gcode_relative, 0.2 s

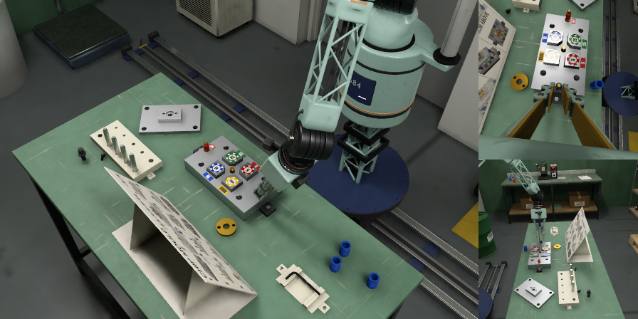R 760 139 82, 1 -41 -91, -100 -1 -1, 20. Base. Camera 1390 741 1198, -44 -50 -75, -74 67 -1

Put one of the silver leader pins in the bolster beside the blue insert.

G91 G1 X1.5 Y-2.8 Z23.2 A0.1 B0.0 C-0.2 S20.5
